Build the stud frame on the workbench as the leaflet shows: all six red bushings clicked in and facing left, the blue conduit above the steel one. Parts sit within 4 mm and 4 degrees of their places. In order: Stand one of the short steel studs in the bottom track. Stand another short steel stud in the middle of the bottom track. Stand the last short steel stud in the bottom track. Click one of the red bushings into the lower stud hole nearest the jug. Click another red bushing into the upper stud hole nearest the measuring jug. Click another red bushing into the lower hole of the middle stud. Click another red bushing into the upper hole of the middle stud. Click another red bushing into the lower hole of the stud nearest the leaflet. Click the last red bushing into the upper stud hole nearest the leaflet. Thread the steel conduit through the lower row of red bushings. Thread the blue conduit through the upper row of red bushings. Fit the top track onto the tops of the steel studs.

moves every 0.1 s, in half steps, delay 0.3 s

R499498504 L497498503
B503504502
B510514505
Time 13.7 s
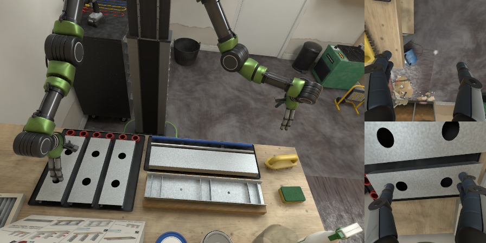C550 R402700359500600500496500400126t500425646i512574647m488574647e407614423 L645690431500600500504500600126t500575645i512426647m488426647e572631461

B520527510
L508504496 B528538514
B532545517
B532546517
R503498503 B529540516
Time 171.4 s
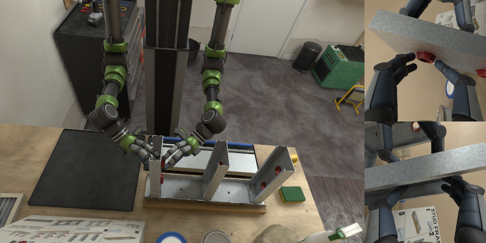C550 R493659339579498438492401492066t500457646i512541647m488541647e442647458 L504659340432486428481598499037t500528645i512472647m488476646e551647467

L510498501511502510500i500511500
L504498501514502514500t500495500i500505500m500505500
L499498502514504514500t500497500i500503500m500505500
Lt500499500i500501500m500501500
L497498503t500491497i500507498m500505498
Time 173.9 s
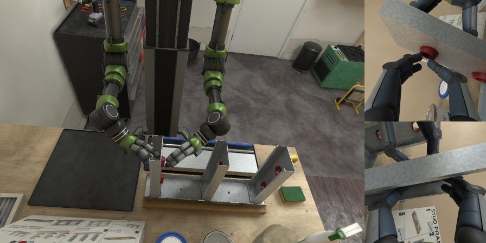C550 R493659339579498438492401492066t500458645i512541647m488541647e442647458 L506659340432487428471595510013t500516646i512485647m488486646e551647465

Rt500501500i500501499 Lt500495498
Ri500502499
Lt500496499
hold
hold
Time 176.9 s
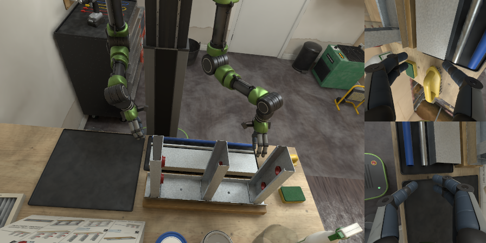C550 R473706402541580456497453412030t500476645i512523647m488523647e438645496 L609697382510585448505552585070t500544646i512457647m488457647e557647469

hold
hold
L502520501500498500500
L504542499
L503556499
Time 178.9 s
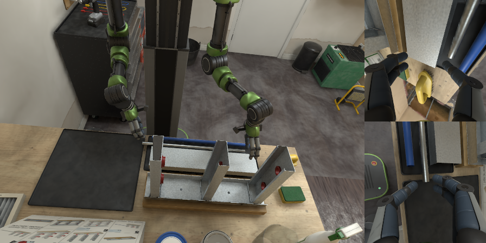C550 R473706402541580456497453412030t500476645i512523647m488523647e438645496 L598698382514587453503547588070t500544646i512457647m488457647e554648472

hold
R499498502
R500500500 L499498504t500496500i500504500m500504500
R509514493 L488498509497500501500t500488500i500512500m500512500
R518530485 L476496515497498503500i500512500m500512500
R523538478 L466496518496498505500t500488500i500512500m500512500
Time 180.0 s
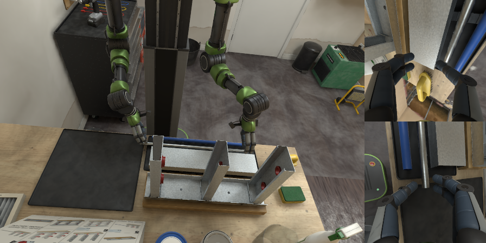C550 R476712398541580456497453412030t500476645i512523647m488523647e438646491 L591695385512586451500549587045t500531645i512469647m488470647e552648476

Rt500504500i500495500m500495500 L460496522495498507500t500495499i500504499m500504499
Rt500504501i500495500m500495500 L460496522495498507500t500488497i500509498m500509498
Rt500504501i500495500m500495500 L460496522495498507500t500497500i500502500m500502500
R500496500t500501501i500495500m500497500 L462498523495496507500t500503501i500499501m500499501
R502478501495500507500t500503499i500497499m500496499 L462500523495496507500
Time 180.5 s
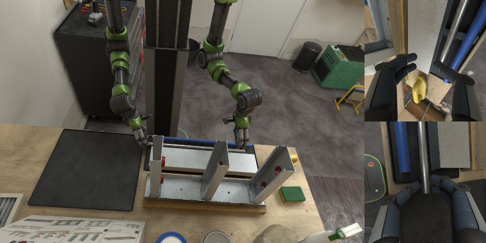C550 R478715397541580456497453412016t500483645i512516647m488516647e438647489 L583695389509585449496552586028t500522644i512477646m488477646e550648483

R506458502491500514500t500510495i500492496m500491496 L462502523495496507500
R508438503487500519500t500518491i500488494m500486494 L461504520495498507500
R509426505484498520500t500518490i500487494m500485493 L460506522495498509500
R511418506484498522500t500518492i500487495m500484494 L460508522494498506500
R516412503481498523500t500517493i500486495 L460510524495496507500
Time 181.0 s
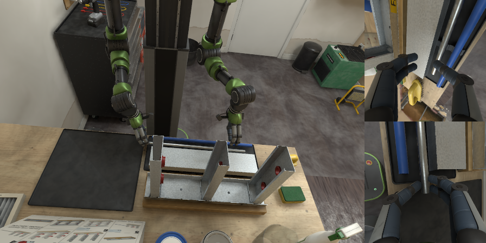C550 R478710396536581453500450413011t500486645i512513646m488515647e437646491 L576695393507584447492554584031t500525645i512477647m488476646e548647490

R520408503481496525500t500516493m500484493 L460512522495496507500
R522404504481496525500 L460512522495496507500
R524400504479494524500 L461512520495498509500
R522404504479496524500 L463512521495498507500
R518428502 L473510516496498505500
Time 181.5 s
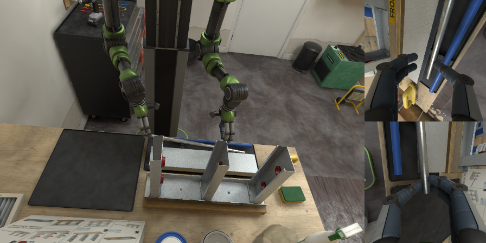C550 R481693397525579444510441420011t500486644i512513646m488514647e433646492 L568697397504583444487556582031t500525645i512477647m488476646e547646497

R510458501
hold
hold
hold
hold
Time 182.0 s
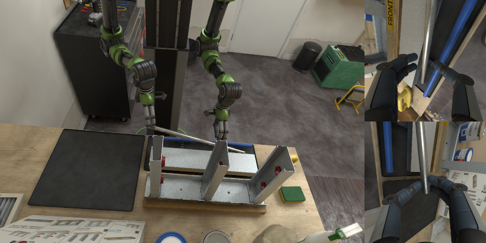C550 R484681397518576438518435426011t500486644i512513646m488514647e431646489 L563699399503582442485557580031t500525645i512477647m488476647e546645501

L501516490498502506500
R499498502499500502500 L503534480494506511500
L503544473493506513500
L503542473
L502528482498502506500
hold
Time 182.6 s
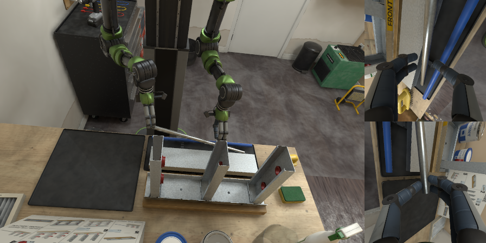C550 R484680397517576437518435426011t500486644i512513646m488514647e431646489 L563702397499581441484558580031t500525645i512477647m488476647e546645499

L499504497
Lt500496500i500504500m500504500
Li500505500m500505500
Lt500496500i500505500
Lt500496500i500505500m500505500
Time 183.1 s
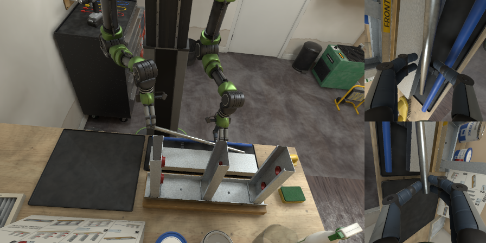C550 R484680397517576437518435426011t500486644i512513646m488514647e431646489 L564706394496580440483558579031t500525645i512477647m488476647e546646497

Lt500496500i500505500m500505500
Lt500496500i500505500m500505500
Lt500496500i500505500m500505500
Lt500496500i500505500m500505500
Lt500497499i500503499m500502499
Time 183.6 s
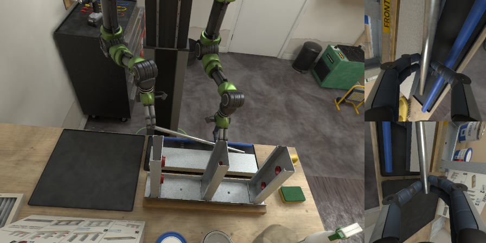C550 R484680397517576437518435426011t500486644i512513646m488514647e431646489 L563706394496580440483558579018t500518645i512484647m488483647e546646497

Lt500490496i500508497m500507497
Lt500483492i500513494m500513494
Lt500482491i500515493m500514494
Lt500482492i500516493m500515494
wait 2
R471506481491492488500 L481474493493494489500
R443512459485486478500 L459452483485488478500
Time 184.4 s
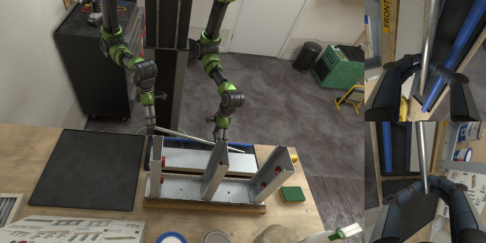C550 R484680397517576437518435426011t500486644i512513646m488514647e431646489 L563706394496580440483558579012t500515644i512487647m488486646e546646497

R413518440478482471500 L435434475478482471500
R399518432476482470500 L417432471476482470500
R387516430478486473500 L400438465478484473500
R377516429480488478500 L386448458481488476500
R367516427481490481500 L373456451481490481500
R360516427484492484500 L363464450484492484500
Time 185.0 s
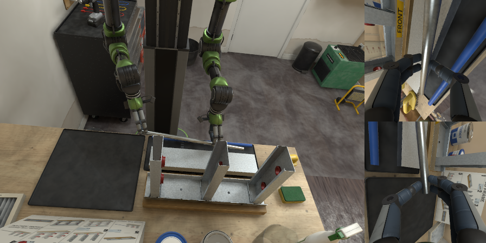C550 R472683387534566433514426434011t500486644i512513646m488514647e437645496 L554697390513573433486568572012t500515644i512487647m488487646e553645500

R354514434484494484500 L356470451486494486500
R349510440486496486500 L352474456485496488500
R348506451484498490500t500516493m500483492 L348478461484498490500
R345502458484500492500 L346480467484500492500
R344500468483500494500 L344484473485500495500
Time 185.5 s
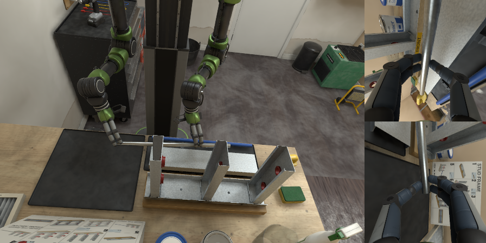C550 R447686373547553429508418444011t500486644i512513646m488514647e445647484 L530690380526563427491577563012t500515644i512487647m488487646e555648485

R343498476484502497500 L345488477484502497500
R343496483484502498500 L344490479484502498500
R341494486484504498500 L343492481484502498500
R341494488483504500500 L343494483483502500500
R341494488483504500500 L343494483483504500500
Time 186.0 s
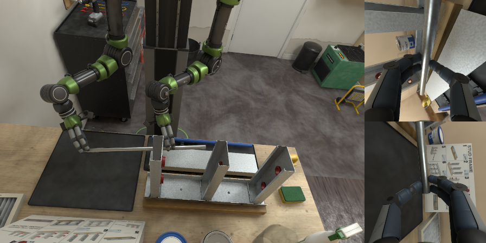C550 R417686365550542424504412453011t500486644i512513646m488514647e437648469 L500686373530553421495584554012t500515644i512487647m488487646e542647469

R343494487485504501500 L345494481483504500500
R348494485485504501500 L349494478485504499500
R363494479487506502500 L365494467487506500500
R383494471487508500500 L384494455489508500500
R412494461491512501500 L415494434491510501500
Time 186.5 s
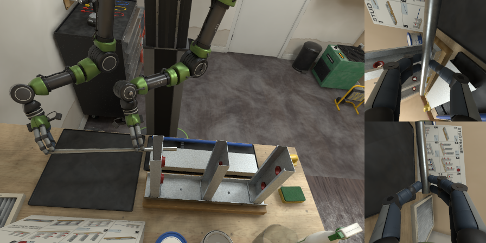C550 R386686362549533419502407463011t500486644i512513646m488514647e421644457 L469685369529543415496590544012t500515644i512487647m488487646e522641457

R440494449494514500500 L441496415493512502500
R467494437496516501500 L469496396496514501500
R487494434497516501500 L488498390497516501500
R498496451 L499496413500514500500
R502496471
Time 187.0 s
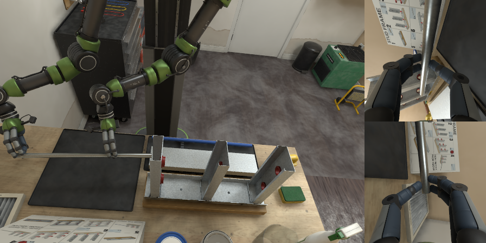C550 R365685354544527415500405470011t500486644i512513646m488514647e408638448 L449685357525537410499593538012t500515644i512487647m488487646e505630446

R503498491500504500500
R502496501 L503496499
hold
hold
L504498501
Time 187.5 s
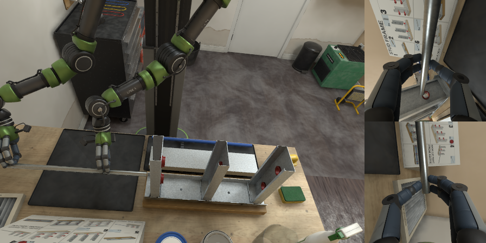C550 R364685346539527412498404470011t500486644i512513646m488514647e407637445 L448685343519536409502593537012t500515644i512487647m488487646e503625440

hold
R504498501 L506498502
R506496502 L508498503
hold
hold
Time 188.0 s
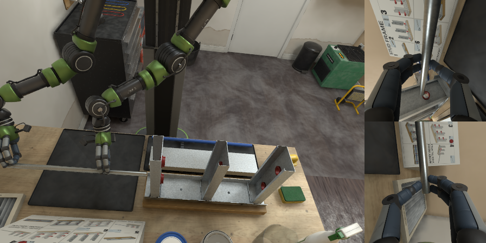C550 R364685346539526412498404470011t500486644i512513646m488514647e407637445 L448685343519536409502593537012t500515644i512487647m488487646e503625440

hold
hold
R510510501 L513510500
R520522503 L521520501
R528530504 L530528500
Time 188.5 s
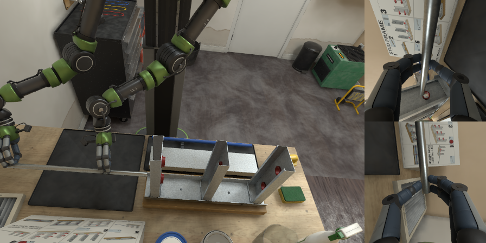C550 R365685346539526412498404471011t500486644i512513646m488514647e408637446 L448685343519536409501593537012t500515644i512487647m488487646e503625440

R533530503 L534528501
R537522503t500515494m500482492 L540522501
R542512502 L542512500
R544504501 L544504501
R546500501 L547500500
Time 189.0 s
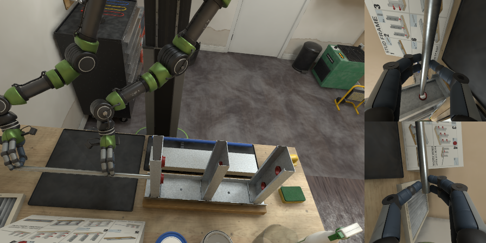C550 R369690346539526412498404470011t500486644i512513646m488514647e410639447 L453690343519536409502593537012t500515644i512487647m488487646e506627440

R553498500 L554498502
R561498500 L563496501
R570496499 L572496500
R577496499 L578496500
R580496501 L583498500
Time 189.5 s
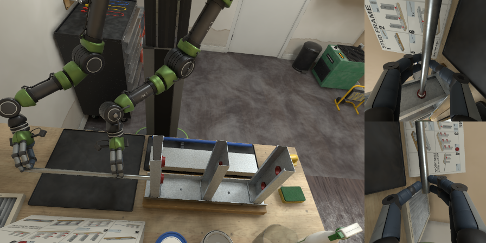C550 R378691346539527412498405470011t500486644i512513646m488514647e417642450 L462691343519537409502593538012t500515644i512487647m488487646e514633444

R583496500 L583498500
R582498501 L583498500
R578500500 L578498500
R557506501499502497500 L559502500499500497500
R534514501499500496500 L534506501499500496500
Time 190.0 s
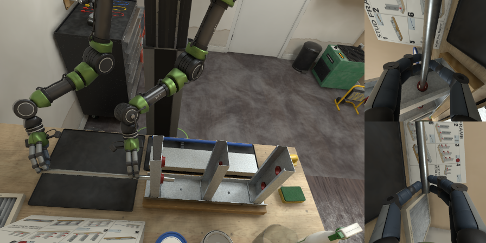C550 R393691345539527412498405470011t500486644i512513646m488514647e426645455 L477691342519537409501593538012t500515644i512487647m488487646e525639449

R512514502
R502510501499500497500
R499502502 L501500503t500484493i500516493
hold
hold
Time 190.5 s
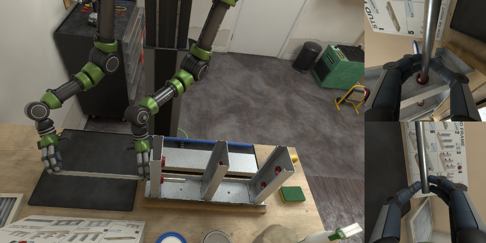C550 R400693345539526412496405470011t500486644i512513646m488514647e429646457 L484691342519536409503593537012t500515644i512487647m488487646e528641451

hold
Lt500487495i500512495m500511496
Lt500496499i500504499m500504499
Lt500501500i500499500m500499500
Lt500502500i500498500m500498500
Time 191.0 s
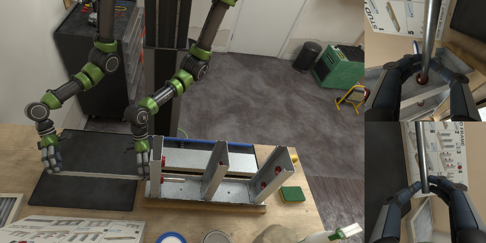C550 R400693345539526412496404471011t500486645i512513646m488514647e429646458 L484691342520536409503593537012t500515645i512487647m488487646e529641451

Lt500503500i500497500m500497500
Lt500504500i500496500m500496500
Lt500512500i500487500m500487500
Lt500512500i500486500m500486500
Lt500510500
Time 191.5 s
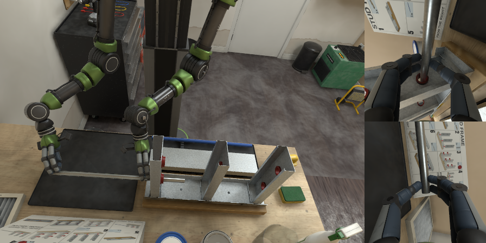C550 R400693345539525412496404471011t500486645i512513646m488514647e429646457 L484692342520536409503593537019t500519645i512483647m488483646e529641451

hold
hold
hold
L501496509
L494482542
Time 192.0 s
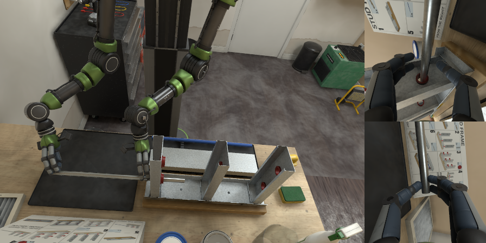C550 R400693345539525412496404471011t500486645i512513646m488514647e429646457 L484692342520536409503593537045t500532645i512469647m488469647e529641451

L484468581
L479454613
L482450623
L510454610499506504500
L547464582500512506500
L595478550500520511500
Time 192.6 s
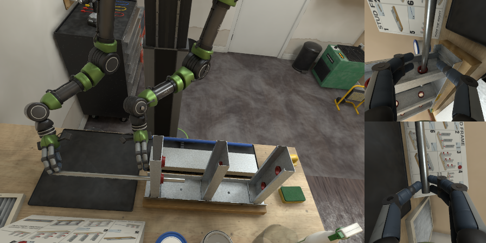C550 R400693345539525412496404471011t500486645i512513646m488514647e429646458 L481686356519536409503593538046t500532645i512469647m488469647e533644460

L627486524500526513500
L634496499499528515500
L621502477498524512500
L581516444499516508500
L541530413
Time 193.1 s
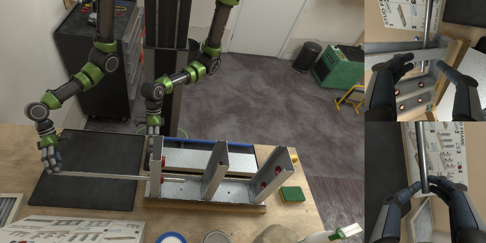C550 R400693345539525412496404471011t500486645i512513646m488514647e429646457 L497682366505538408502592538046t500532645i512469647m488469647e550648476

L514542395499504502500
L498542391
L491536410
R506498502 L489524435
R518496504 L491514465
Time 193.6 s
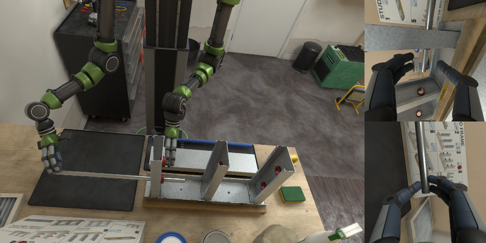C550 R400693345539526412496404471011t500486645i512513646m488514647e429646457 L506687350497537407501593537046t500532645i512469647m488469647e548648472

R533496503
R544496503 L499500497
R551496501
R551496501
R549496500
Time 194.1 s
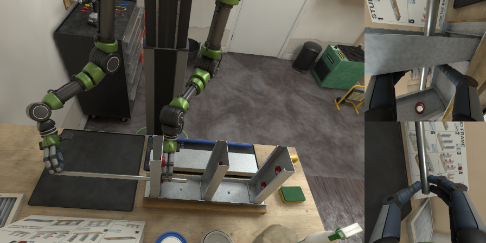C550 R404693345539526412496404471011t500486645i512513646m488514647e430646459 L504691342497537407501593537046t500532645i512469647m488469647e545647464

R536496500
R523498502i500488495m500482491
hold
hold
hold
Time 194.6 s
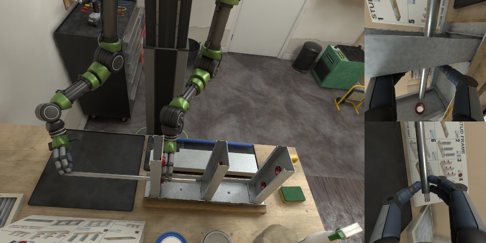C550 R412693345539526412496404471011t500486645i512513646m488514647e434647462 L504691341497537407501593537046t500532645i512469647m488469647e545647464

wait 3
L501498503
hold
hold
R519498500
R534498499
R549498498
R554498498 L501498503
R553498500
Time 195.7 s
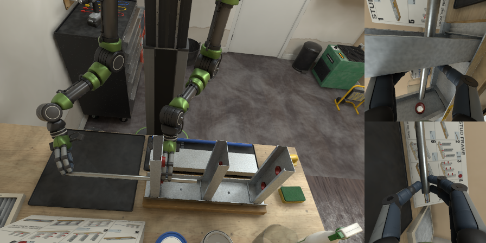C550 R413693345539525412496404471011t500486645i512513646m488514646e434647462 L504691342497537407501593537046t500532645i512469647m488469647e545647464

R549498500
R547496500
R547496500
R552498502
R559498502
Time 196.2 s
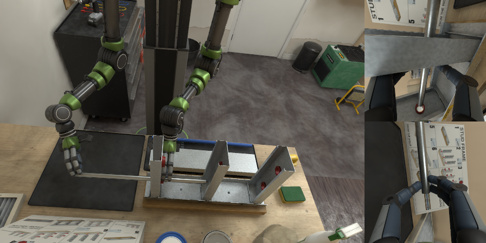C550 R422693344539526412496404471011t500486645i512513646m488514646e437648465 L504691342497537407501593537046t500532645i512469647m488469647e545647464

R568498501
R574496501 Li500500499
R577498499501498498500
R578496500
R579496498 Li500499500
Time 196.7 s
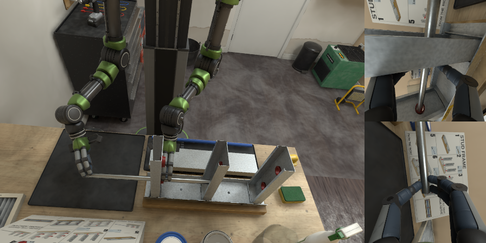C550 R434693344539526412496404471011t500486645i512513646m488514646e439648469 L504691342497537407501593537045t500532645i512469647m488469647e545647464

R578498500
R578498500
R578498500
R578496500498500499500
R575496499
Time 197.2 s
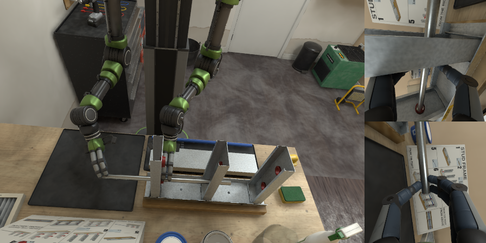C550 R448693343540526412496405470011t500486645i512513646m488514646e441648471 L504691342497537407501593537046t500532645i512469646m488469647e545647464

R555498500
L501496509
L504484542i500499501
R506500502 L509468582t500497500i500503500m500504500
L513454613t500496500i500505500m500505500
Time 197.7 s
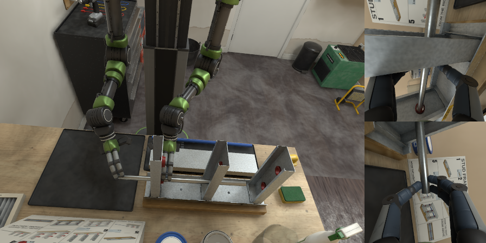C550 R461692343540525412496404471011t500486645i512513646m488514646e441648472 L504691342497537407501593537046t500532645i512469646m488469647e545647464

L519448626t500496500m500505500
L542454610t500496500i500505500m500504500
L568464583t500498500i500502500m500502500
L604478547t500492499i500506499m500506499
L630488523t500498500i500502500m500502500
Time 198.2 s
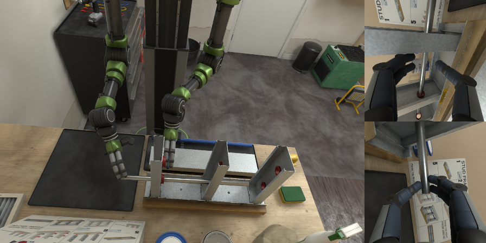C550 R462692343540525412495404471011t500486645i512513646m488514646e441648472 L506684358496538407501593538038t500528645i512473646m488474646e553648480

L647494505499498497500t500491497i500508498m500507498
L652496501t500502501i500499501m500498501
L655496500
L654496497
L644500489i500498500
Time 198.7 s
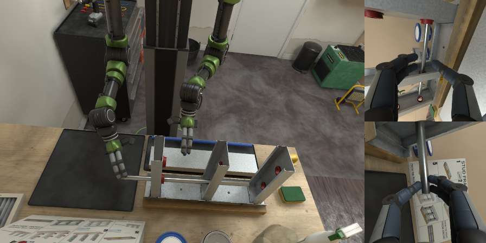C550 R462693343540525412496404471011t500486645i512513646m488514646e441648472 L527681366497538407502593538024t500521644i512479646m488479646e556646494

L626506474
L588520444
L550532414
L520542395
L504544391501500498500
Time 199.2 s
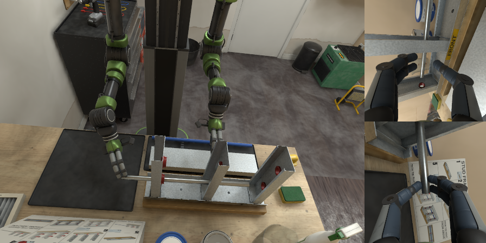C550 R462692343540525412496404471011t500486645i512513646m488514646e441648472 L555681363497537407502593537032t500525646i512476647m488476647e550647493

L499536406
L497528429
L498516459
L498506480
hold
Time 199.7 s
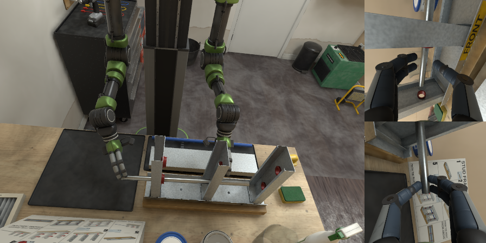C550 R463693343540525412496404471011t500486645i512513646m488514646e441648472 L559689344497537407503593537032t500525646i512476647m488476647e552648474

hold
hold
hold
hold
hold
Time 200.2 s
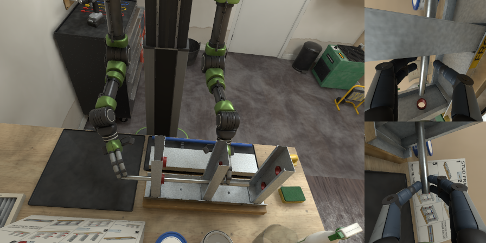C550 R463692343540525412496404471011t500486645i512513646m488514646e441648472 L559690340497537407503593537032t500525646i512476647m488476647e552648471

L499500502
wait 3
Lt500496500i500504500m500505500
L502496501t500495500i500505500m500506500
Lt500495500m500506500
Lt500495500i500505500m500506500
Lt500495500i500505500m500506500
R499498502 L499498502500498500500t500495500i500505500m500506500
